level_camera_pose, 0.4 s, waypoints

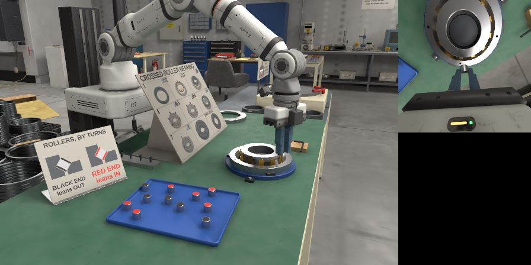R 225 306 780, 2 100 -2, 84 0 55, 17. Base. Camera 389, 0 31 95, 100 1 0
R556576445502600498584500555017 B500500500

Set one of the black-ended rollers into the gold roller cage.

R558576447501600500581499559013
